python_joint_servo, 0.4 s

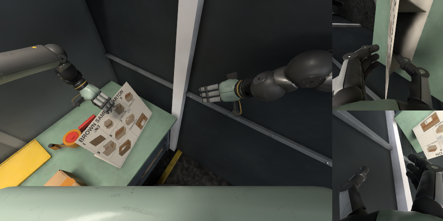R joints 122 66 -122 139 -50 -24 47, 516 -206 405, 61 25 -75, -33 94 4, 92, tips 0 -56 145, 23 54 147, 0 54 147, -23 54 146. L joints 95 51 -116 76 -68 38 3, 534 316 261, -20 -45 -87, 34 80 -50, 40, tips 0 30 145, 23 -27 146, 0 -28 147, -23 -28 146. Torso joints 910. Base. Head 0 55. Camera 127 0 825, 57 0 -82, 0 -100 0
right.servo_j([2.129, 1.155, -2.127, 2.423, -0.875, -0.412, 0.816])
right.gripper.move(0.092)
right.move_thumb(0.000, -0.056, 0.145)
right.move_index(0.023, 0.054, 0.147)
right.move_middle(0.000, 0.054, 0.147)
right.move_ring(-0.023, 0.054, 0.146)
left.servo_j([1.662, 0.882, -2.016, 1.320, -1.196, 0.664, 0.054])
left.gripper.move(0.040)
left.move_thumb(0.000, 0.030, 0.145)
left.move_index(0.023, -0.027, 0.146)
left.move_middle(0.000, -0.028, 0.147)
left.move_ring(-0.023, -0.028, 0.146)
torso.move(0.910)
base.move(0.000, 0.000, 0.000)
head.move(0.000, 0.961)

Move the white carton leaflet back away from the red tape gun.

right.servo_j([2.142, 1.156, -2.122, 2.426, -0.887, -0.399, 0.826])
left.servo_j([1.842, 0.844, -2.162, 1.223, -1.294, 0.814, -0.052])
left.move_index(0.023, -0.027, 0.147)
left.move_middle(0.000, -0.027, 0.147)
left.move_ring(-0.023, -0.027, 0.147)
torso.move(0.905)
